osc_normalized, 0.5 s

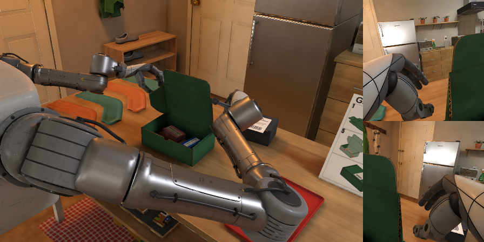R 748 -124 175, 24 60 -77, 90 16 41, 39, tips 14 23 134, 25 79 135, 6 79 135, -11 79 131. L 723 177 175, 34 -55 -76, -91 1 -41, 39, tips 14 -23 134, 25 -79 135, 6 -78 135, -11 -79 131. Base. Camera -106 -634 700, 67 55 -50, 65 -76 3

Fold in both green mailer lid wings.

[-0.115, 0.110, -0.013, 0.000, 0.000, 0.000, 0.25, 0.000, 0.000, 0.000, 0.000, 0.000, 0.000, 0.000, 0.000, 0.000, 0.000, 0.000, 0.000, -0.104, -0.137, -0.016, 0.000, 0.000, 0.000, 0.24, 0.000, 0.000, 0.000, 0.000, 0.000, 0.000, 0.000, 0.000, 0.000, 0.000, 0.000, 0.000, 0.000, 0.000, 0.000]
